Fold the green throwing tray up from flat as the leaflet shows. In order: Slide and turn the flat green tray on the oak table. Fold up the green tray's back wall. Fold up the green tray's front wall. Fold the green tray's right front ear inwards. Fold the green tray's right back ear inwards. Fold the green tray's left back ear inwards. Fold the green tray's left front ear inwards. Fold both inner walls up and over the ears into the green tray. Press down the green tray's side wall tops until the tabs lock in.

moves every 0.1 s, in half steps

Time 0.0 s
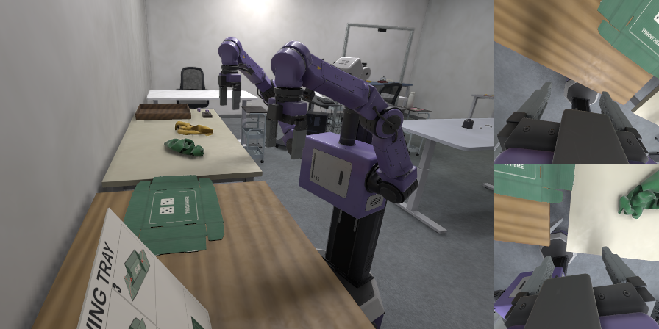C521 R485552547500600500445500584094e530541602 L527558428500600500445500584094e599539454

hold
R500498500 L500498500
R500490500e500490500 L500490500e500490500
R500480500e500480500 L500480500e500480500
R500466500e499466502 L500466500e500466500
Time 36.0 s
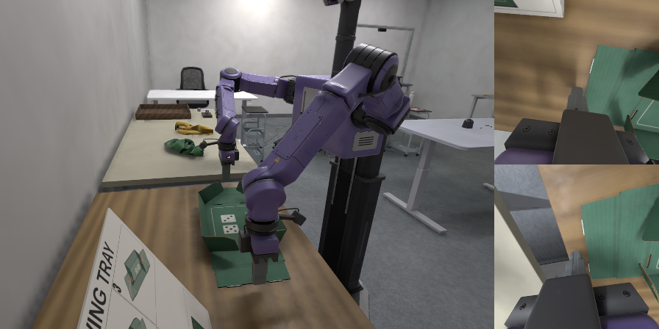C521 R485617507499600505521505402000e483529581 L513617375501600495479505598000e566505409

R502536488 L498536506
R504530491 L498530506
R503520493 L498520506
R502510490 L498510510
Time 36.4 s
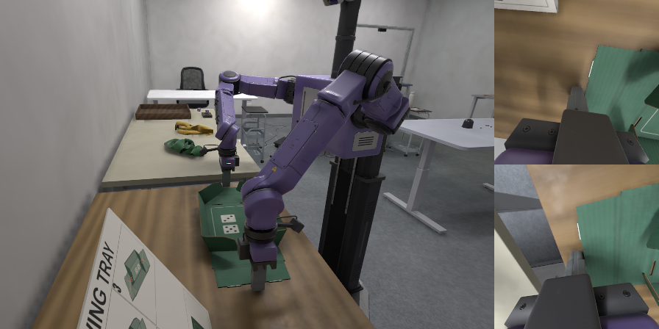C521 R486622505499600505521505402000e482531578 L513622376501600495479505598000e564508409

R503504486 L499504515
R505502482 L498502516
R505500482 L496500516
R503494486 L498492512
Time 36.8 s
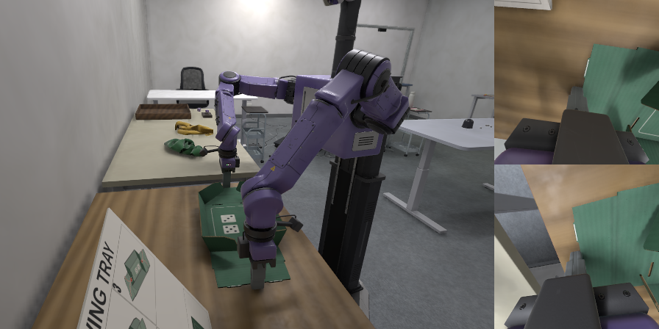C521 R486622504499600506520506402000e482532576 L513622377501600494479506598000e563507410

R503484486 L498482512
R504468484 L496468516
R503452480 L493456523e518470505
R508444469 L492448533
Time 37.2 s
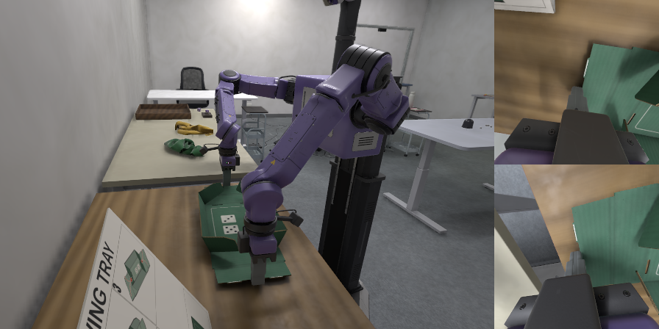C521 R486619503499600507520507402000e482530576 L513618378501600493479507598000e564504411

R509444459 L489448545
R512450445 L487456557
R513460437 L486466565
R512478447 L488482553
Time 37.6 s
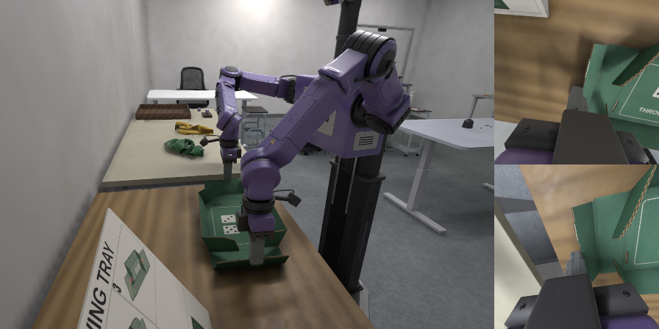C521 R488610497498600506520507402000e483526571 L511609385501600493479507598000e566497415

hold
L497504514
R501504492
hold
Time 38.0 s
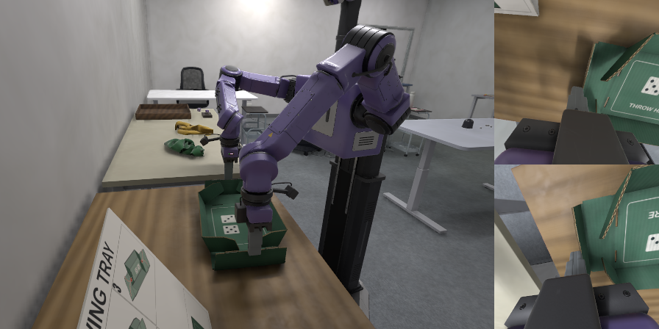C521 R489608493499600506520506402000e483525568 L511608388501600494479506598000e566496417

hold
hold
R495510519 L503512480
R491518541 L507520458
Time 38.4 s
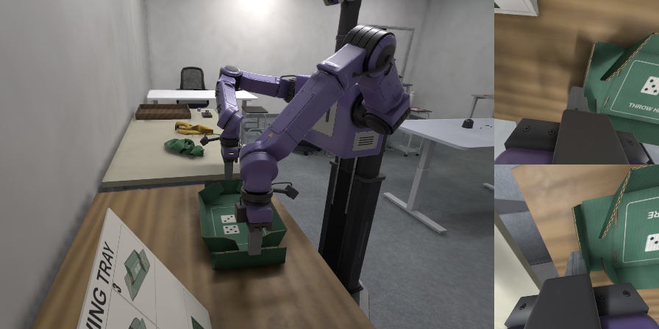C521 R488608493499600505520505402000e483525569 L511608388501600494479506598000e566496416

R487536562498500499500 L513538438502500501500
R485552567496500499500 L512554434506500500500
R490560550493500497500 L510560452508500501500
R495554524490500498500 L505556476510500502500
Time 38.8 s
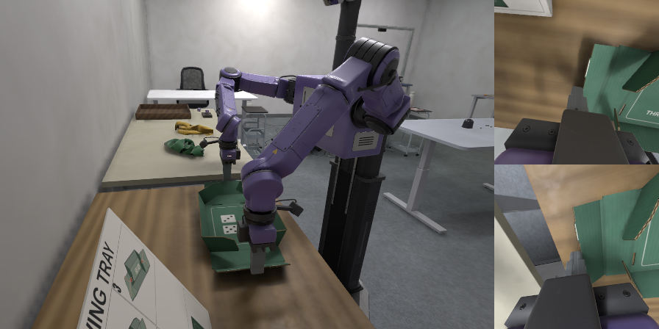C521 R486615502499600503520503402000e483528578 L512615379501600497480503598000e566503410

R501532498 L501532503
R506504479 L498506523
R509470459 L493470542
R513444443 L489444558
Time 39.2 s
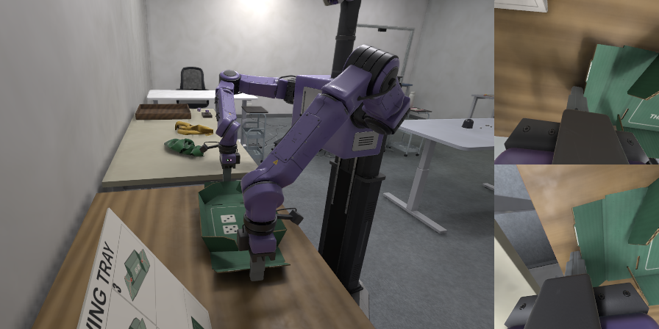C521 R487617501500600500520500402000e482530578 L512617380500600499480501598000e566505409

R516430423 L484430577
R520428409 L481428589
R521428399 L480430597
R523434395 L480436604
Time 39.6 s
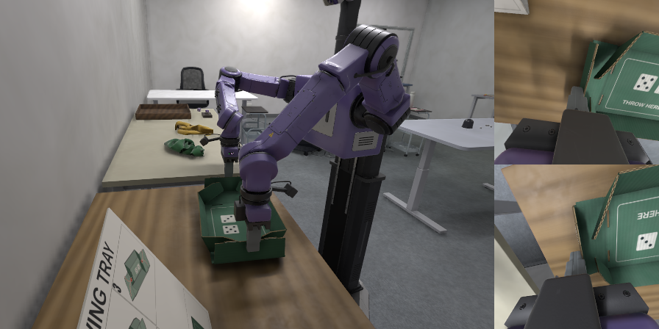C521 R489606488499600500520501402000e483526567 L509606393500600499479501598000e567494417

R523452395 L479452605
R522470402 L479472599e494470545
R516486429 L486488572e494484528
R509496459
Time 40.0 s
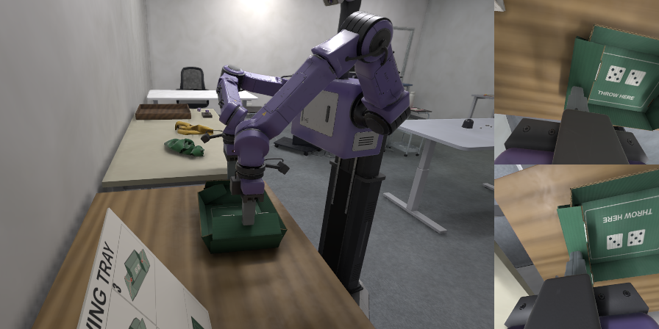C521 R493600472499600501520501402000e486524553 L506600409500600499479501598000e566488425

R504500484
hold
hold
hold
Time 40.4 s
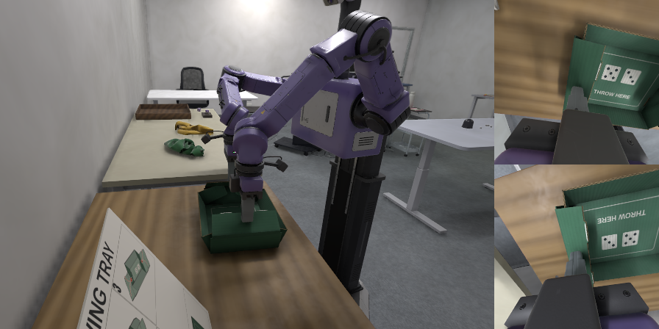C521 R493600470499600500520500402000e487524551 L506600411500600499479501598000e566488425

R502510490 L498510506
R503522480 L496520511
R505534476 L496534516
R503546480 L495544513
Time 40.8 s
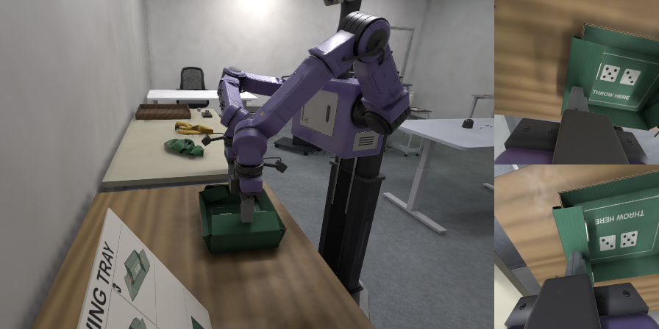C521 R494602468499600500520500402000e487526549 L506601412500600500479500598000e564488426

R502546484503500499500 L496546511
R501544485 L496542511498500499500
R502534484 L496534516
R503528482500500500500 L495530519500500500500
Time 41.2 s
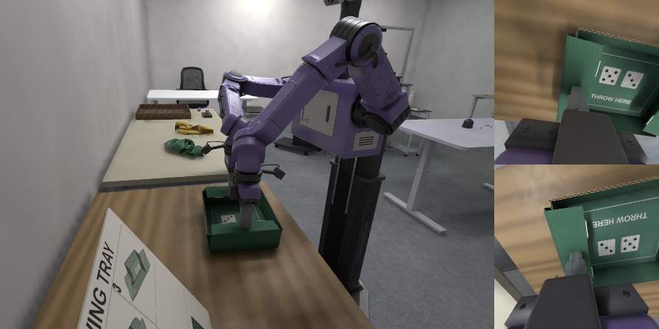C521 R494607466499600501520501402000e488529545 L505607414500600499479501598000e561491427

R502526490498500499500 L496528511
R500524500 L499526497
R496522509 L502522488503500499500
R495526518498500499500 L503526480504500500500
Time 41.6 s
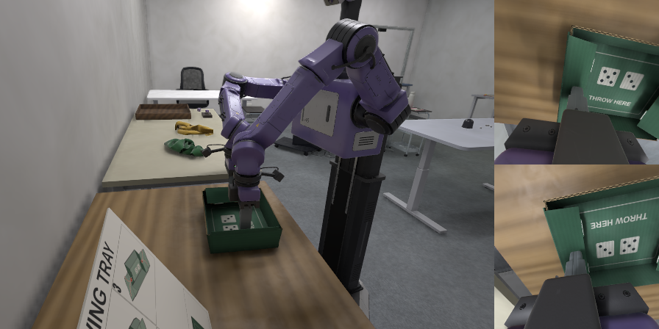C521 R494609465499600499521500402000e488531545 L505609416500600499479501598000e560492427

R495528519499500497500 L505528476
R493530523 L504530472
R493532525 L505532470
R493534525 L505534470
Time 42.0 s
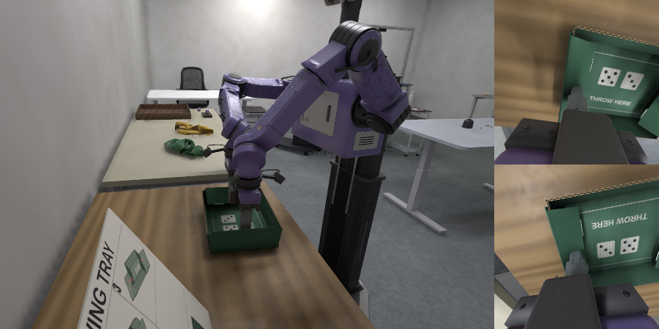C521 R494610465499600495521496402000e487532547 L505610415499600502480497598000e560494424

R493536525 L504536472
R493538523 L504538472
R495534519
hold
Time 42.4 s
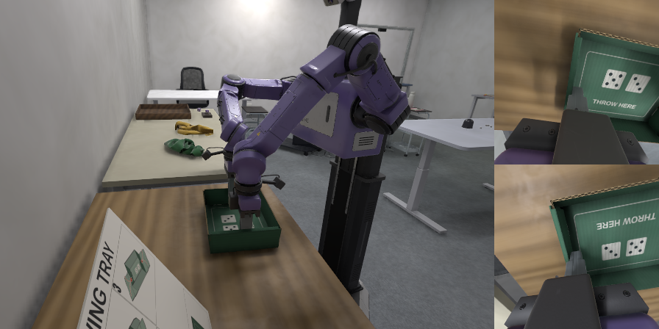C521 R494613467500600496521496402000e487533549 L505613413499600502480498598000e560495423

L503518486
hold
hold
L503516486
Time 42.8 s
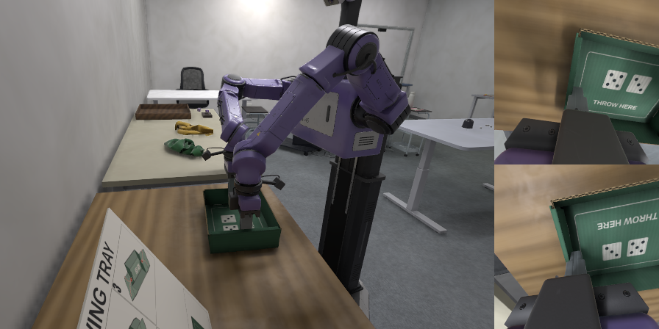C521 R494613468500600497521497402000e487533548 L505613413499600502480498598000e559495423

R496518509
R496520511506502500500 L504518484
R495522513 L504520484
R496526511 L505524482
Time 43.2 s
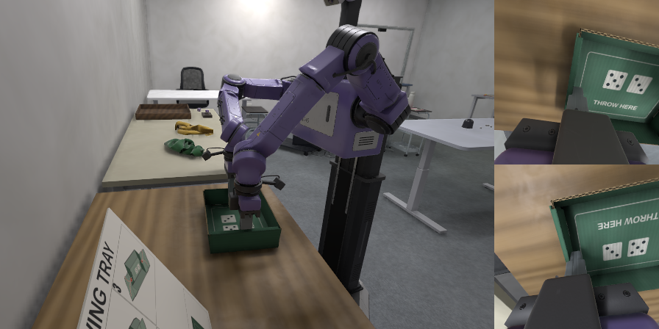C521 R494613468500600498521498402000e487533548 L505613413499600502480498598000e559495423

R496530511 L505528482
R496536511 L505530482
R496540511 L505534482
R495542513 L505538482
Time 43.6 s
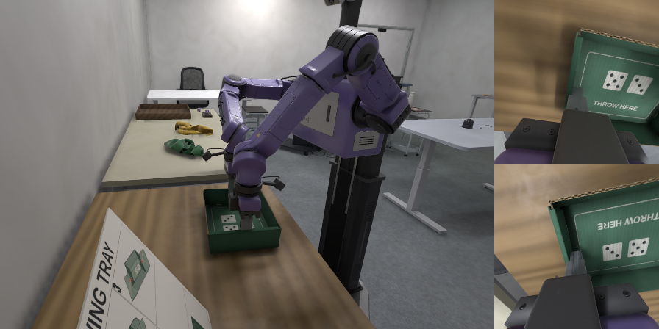C521 R494614467499600498520498402000e487533547 L505614413499600501480498598000e559496423

R495544513 L505540482
R495546513 L504542484
R496546511 L504542484
hold
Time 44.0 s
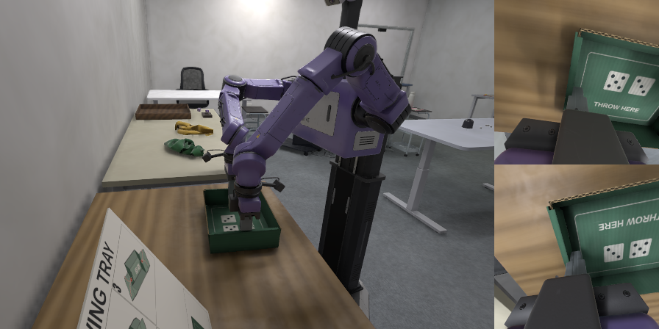C521 R494615468499600498520498402000e487534547 L505615413499600500480499598000e558497424

hold
hold
R496526505 L503524493
R499508497501500498500 L499506502
